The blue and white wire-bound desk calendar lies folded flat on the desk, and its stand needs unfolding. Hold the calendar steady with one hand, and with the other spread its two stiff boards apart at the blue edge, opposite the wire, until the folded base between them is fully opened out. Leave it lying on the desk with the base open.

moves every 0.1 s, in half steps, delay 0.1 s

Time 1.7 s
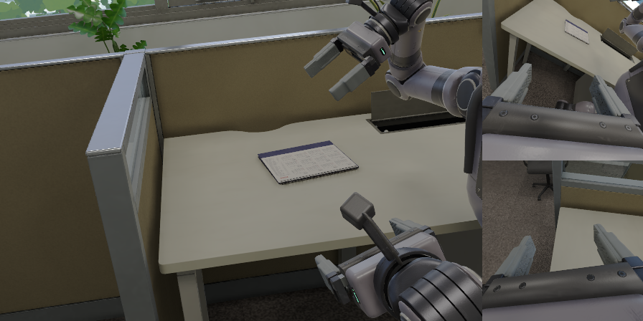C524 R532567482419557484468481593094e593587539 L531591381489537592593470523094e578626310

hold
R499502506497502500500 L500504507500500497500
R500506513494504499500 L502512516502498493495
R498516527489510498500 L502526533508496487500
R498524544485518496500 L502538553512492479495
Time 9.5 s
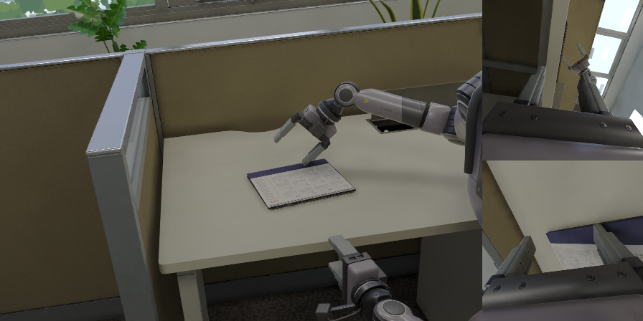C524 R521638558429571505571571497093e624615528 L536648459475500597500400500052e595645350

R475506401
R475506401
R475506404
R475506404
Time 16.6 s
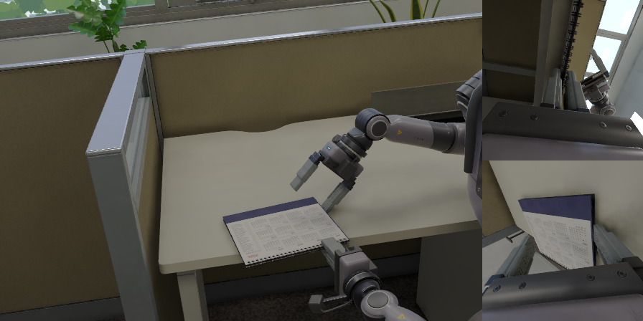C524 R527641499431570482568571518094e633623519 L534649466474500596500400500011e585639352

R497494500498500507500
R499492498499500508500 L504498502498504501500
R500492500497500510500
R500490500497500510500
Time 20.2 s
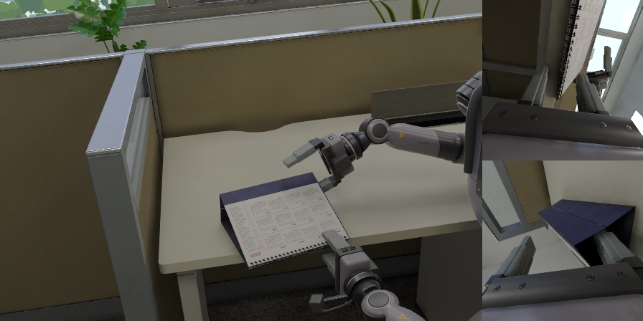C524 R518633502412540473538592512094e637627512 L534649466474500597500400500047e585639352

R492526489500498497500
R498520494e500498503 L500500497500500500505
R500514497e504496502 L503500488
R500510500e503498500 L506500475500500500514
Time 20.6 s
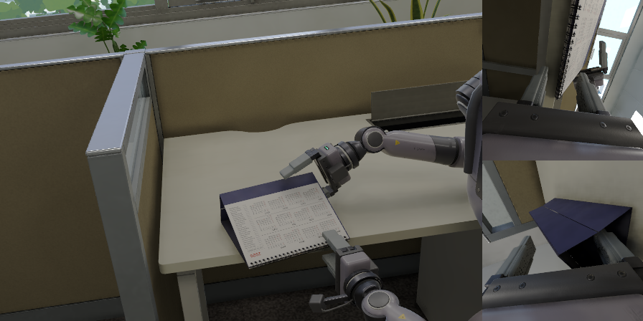C524 R517637501413541472539591513094e637628512 L534649466474500597500400500047e585639351

R502506506e503498500 L510500463
R504504515e506496501 L512500456500500500515
R508504531 L513500450
R514504545 L514500452500500500505
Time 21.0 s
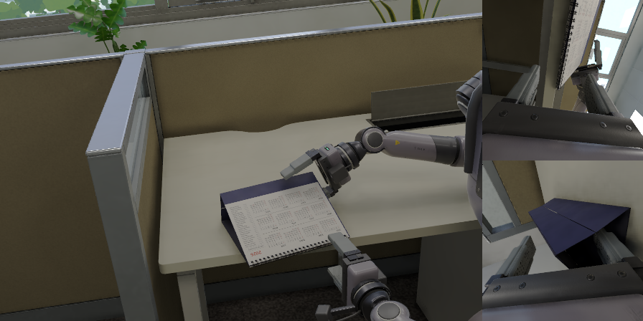C524 R518637502413540472538592512093e637627512 L537649458474500597500400500070e585640343

R518504561 L510500460
R521504574 L507500472
R523504583502502499500 L504500485
R523504588
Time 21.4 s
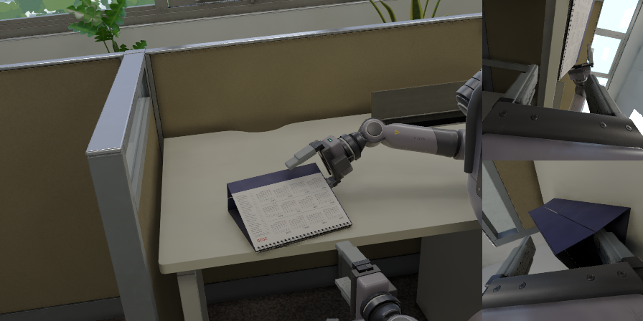C524 R522637517413540472538592512093e640624514 L539649450474500597500400500075e587641334

R525504589
R526504588500502500500
R525504586500504500500
R523504588
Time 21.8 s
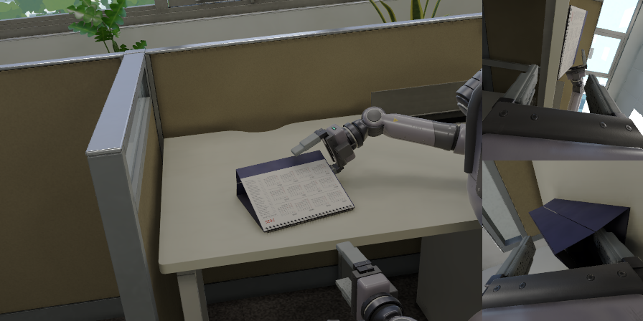C524 R528637535412540473538592511093e639623515 L539649450474500597500400500075e587641334

R525506589
R525504589502502499500
R525504589
R525504589502504499500
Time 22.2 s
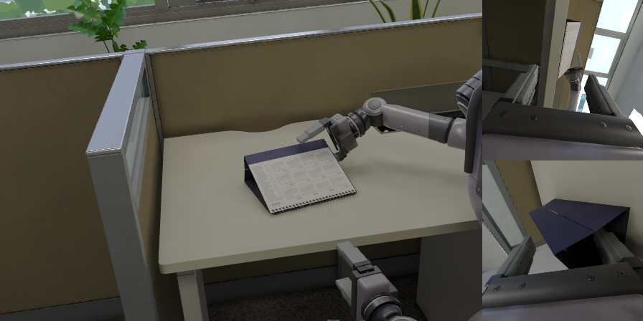C524 R532637551412540474538592511093e636622518 L539649450474500597500400500075e587641334

R526506588
R526504588
R524504585502502499500
R520504580
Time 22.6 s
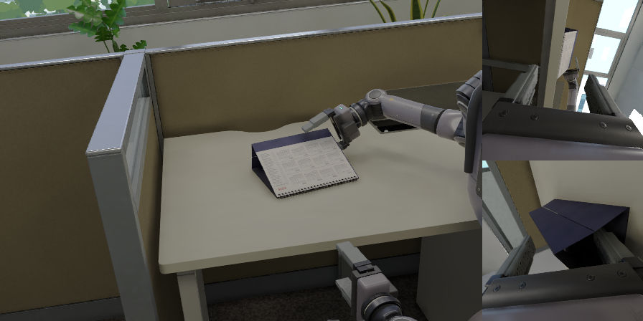C524 R538637569412540475538592511093e631618524 L539649450474500597500400500075e587641334

R519504568
R515506556502502499500
R512506539
R508504524
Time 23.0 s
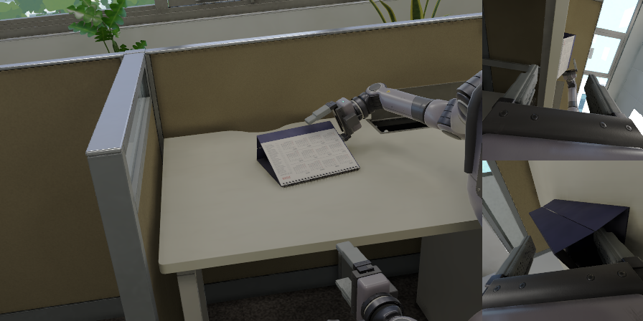C524 R541637583412540475538592511093e622611531 L539649450474500597500400500075e587641334

R504504512
R501504504502502499500
hold
hold
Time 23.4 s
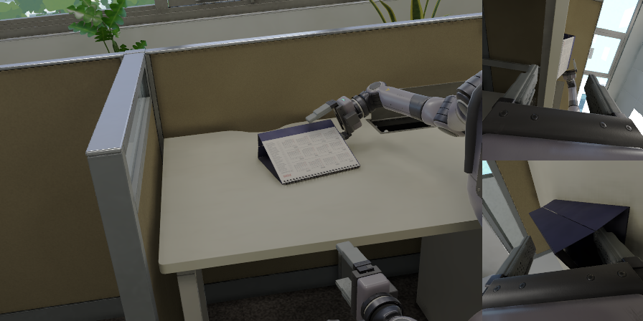C524 R542637584412540476539592511093e621611532 L539649450474500597500400500075e587641334

R502498499
R505488496
R518480497
R533474500
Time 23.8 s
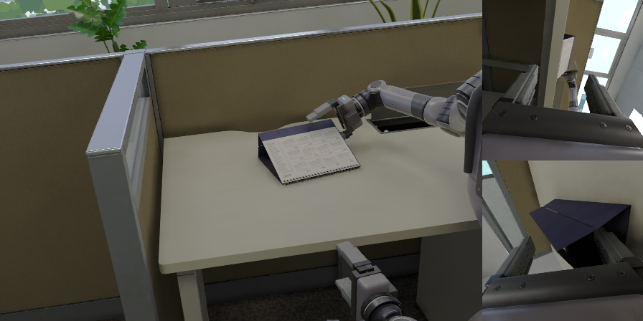C524 R543635584412540477539591511094e622611531 L539649450474500597500400500075e587641334

R558474507499500498500
R576470511499502496500
R577456502503508488500e561488484
R563444490506514481500e566492478
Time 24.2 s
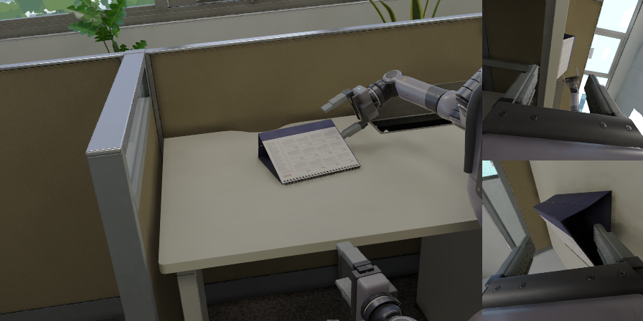C524 R556629585412543478542590510094e630608530 L539649450474500597500400500075e587641334

R544442485506516478500e549498478
R531452484504514479500e526504485
R519466488502510486500e510508490
R512480493501506492500e502506496
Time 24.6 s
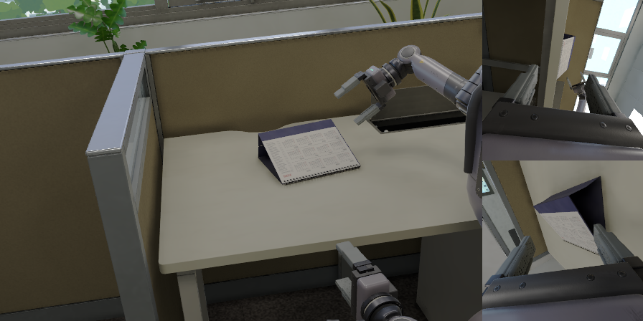C524 R565617581419557490557582508094e641608525 L539649450474500597500400500075e587641334

R505490496
hold
hold
hold
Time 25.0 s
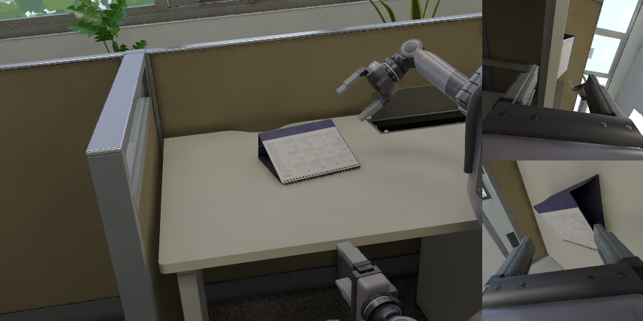C524 R566616581419558491558581507094e641609525 L539649450474500597500400500075e587641334

hold
hold
hold
hold
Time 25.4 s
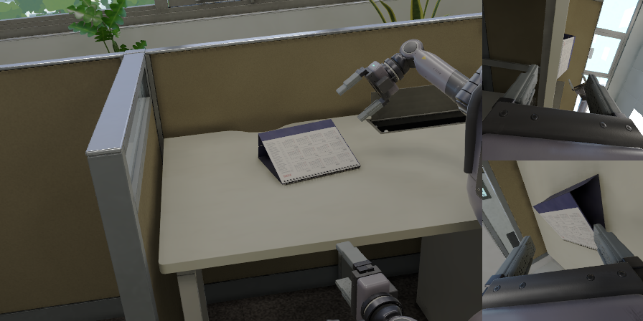C524 R566616581419558490558581507094e641609525 L539649450474500597500400500075e587641334

hold
hold
hold
hold
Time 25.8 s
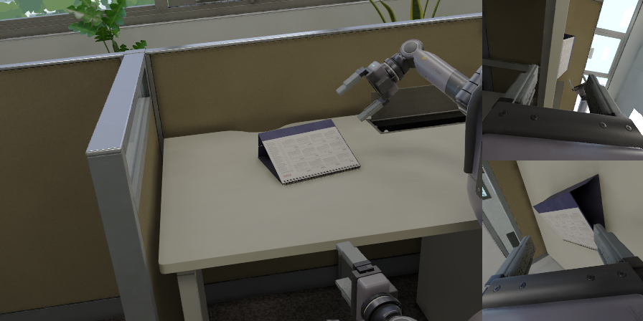C524 R566616581419558490558581507094e641609525 L539649450474500597500400500075e587641334

done
